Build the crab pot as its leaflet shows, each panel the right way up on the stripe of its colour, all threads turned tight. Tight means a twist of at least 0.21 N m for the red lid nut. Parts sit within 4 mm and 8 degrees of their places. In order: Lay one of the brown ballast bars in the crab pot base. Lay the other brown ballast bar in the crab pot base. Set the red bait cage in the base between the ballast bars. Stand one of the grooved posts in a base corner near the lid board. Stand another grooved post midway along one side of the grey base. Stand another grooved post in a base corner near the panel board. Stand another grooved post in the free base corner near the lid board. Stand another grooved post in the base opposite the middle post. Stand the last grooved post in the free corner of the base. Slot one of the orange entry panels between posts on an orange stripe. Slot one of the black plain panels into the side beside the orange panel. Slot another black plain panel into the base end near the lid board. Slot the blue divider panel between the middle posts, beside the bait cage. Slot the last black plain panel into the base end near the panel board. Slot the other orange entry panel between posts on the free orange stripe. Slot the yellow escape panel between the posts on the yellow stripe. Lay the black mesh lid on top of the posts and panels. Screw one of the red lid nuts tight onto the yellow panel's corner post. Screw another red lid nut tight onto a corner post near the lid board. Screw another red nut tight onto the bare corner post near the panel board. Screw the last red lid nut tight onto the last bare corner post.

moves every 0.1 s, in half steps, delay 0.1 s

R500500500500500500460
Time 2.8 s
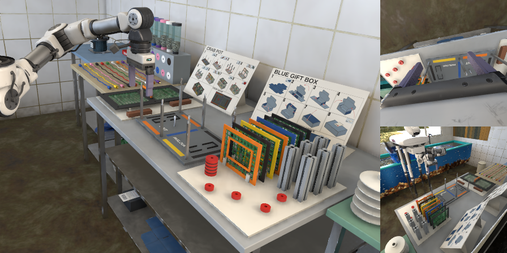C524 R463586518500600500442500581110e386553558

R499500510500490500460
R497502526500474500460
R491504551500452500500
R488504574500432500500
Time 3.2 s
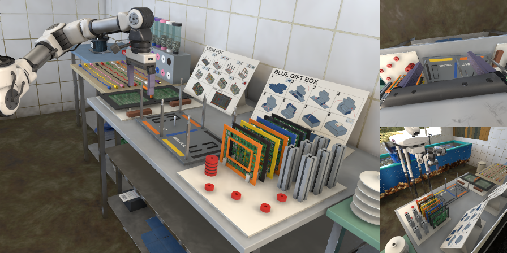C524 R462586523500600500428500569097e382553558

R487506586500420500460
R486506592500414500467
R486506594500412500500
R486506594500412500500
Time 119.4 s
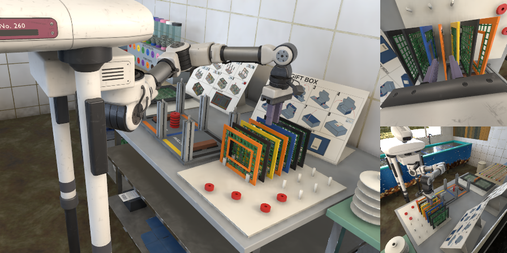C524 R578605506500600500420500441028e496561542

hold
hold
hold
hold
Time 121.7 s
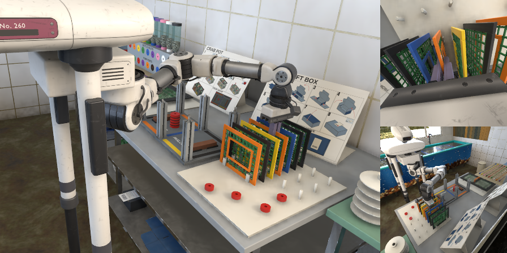C524 R578619504501600500417500444004e497568543

R500456500
R500426500
R500406500
R498394502
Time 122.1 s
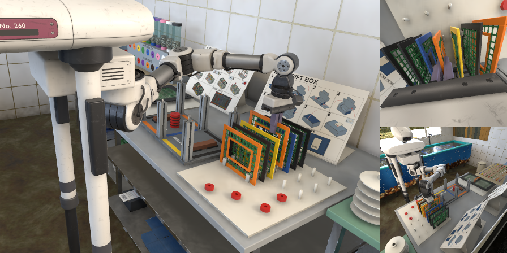C524 R578605504501600500417501444004e497561542

R495390507
R488392515
R479398528
R465412546500502502500
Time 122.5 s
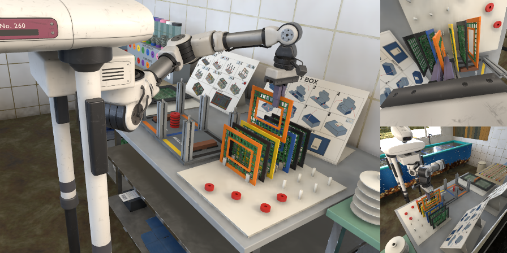C524 R576583508501600500417501444004e495551539

R454428561
R446448574
R440466583500500500500
R435484587500502500500
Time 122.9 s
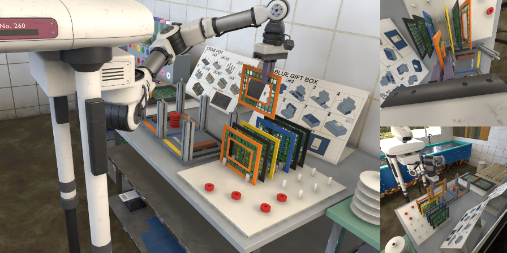C524 R565571522500600500416500445004e484547542

R435496589e426500520
R435500589e421490512
R435500589e429498512
R435502589500502500500e435510513
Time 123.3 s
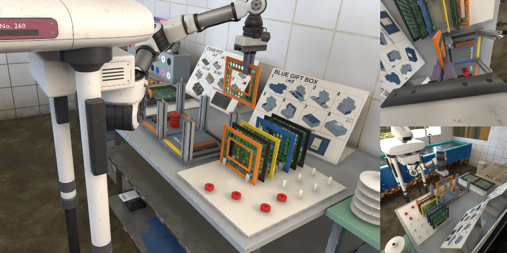C524 R552570541501600500416500446004e468547546

R435504589
R435502587e440496500
R433500588e441484494
R433500588502502502500e449492495
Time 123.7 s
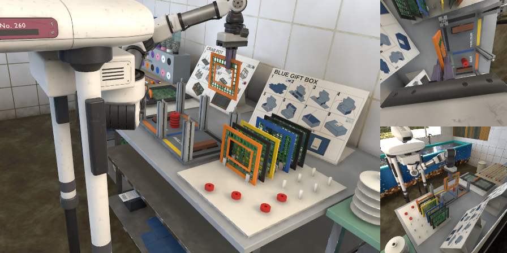C524 R538571560500600500415500447004e455547547

R435502589e460506500
R435504589500502500500e466510502
R435502589
R437502585
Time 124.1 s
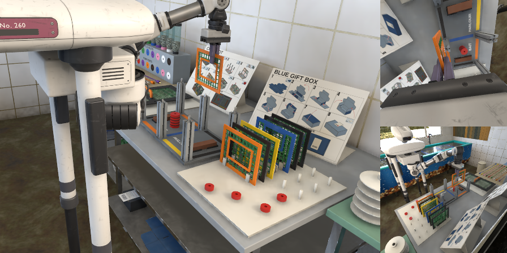C524 R524571579501600499415500448004e447548547

R442502579
R456502561
R470500541502502500500
R484500520
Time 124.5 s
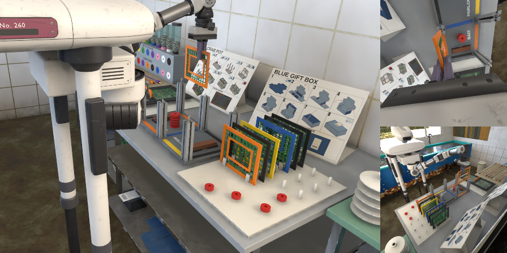C524 R515572592501600500414501449004e445549547

hold
hold
hold
R502512500500500502500
R502524498
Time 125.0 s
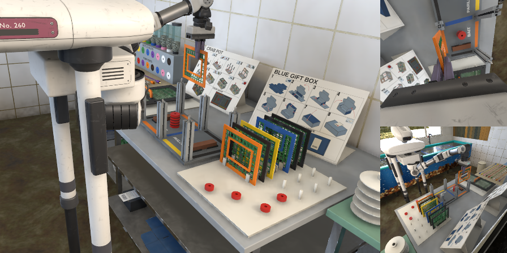C524 R514572593501600500414501449004e445550547

R502534498e488506499
R500532500e485496496
R498524500e488498497
R500518500e492502499
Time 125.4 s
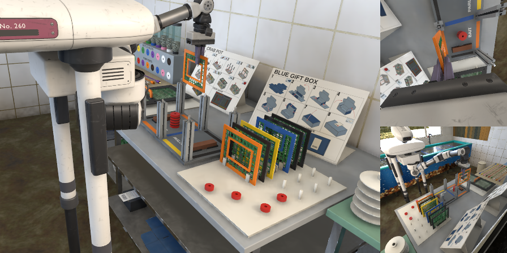C524 R514578593500600500414500449004e442550547

R500516500
R500514500
hold
R500502500
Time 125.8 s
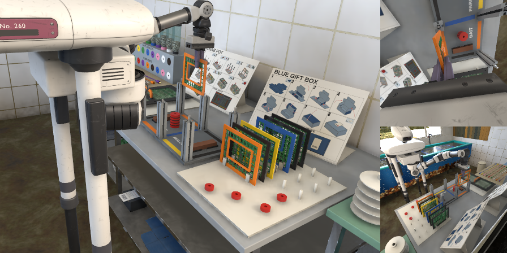C524 R514582593500600500414500449004e441551547

hold
hold
R500516500
R500534500
R500554500
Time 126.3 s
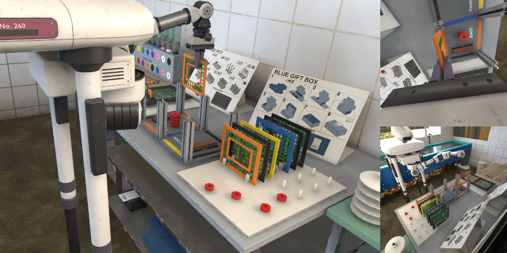C524 R514585593500600500414500449004e440553548

R500566500
R498582500
R498592500
R500594498
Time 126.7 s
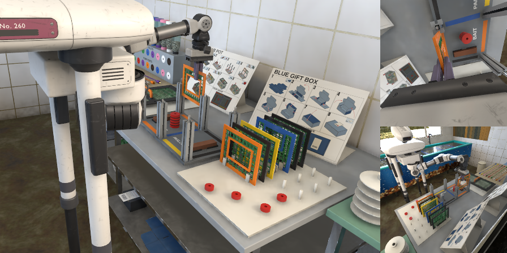C524 R514599593500600500414500449004e437561549

R500584500
R500560500
R500538500
R500522500
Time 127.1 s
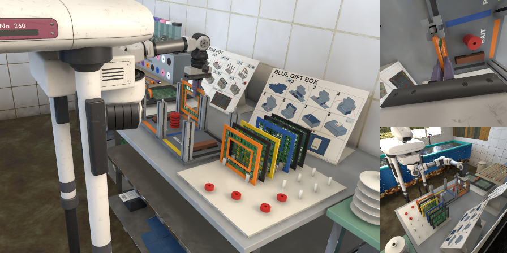C524 R514615593500600500414500449004e435568550

R500516500
hold
hold
R500502500
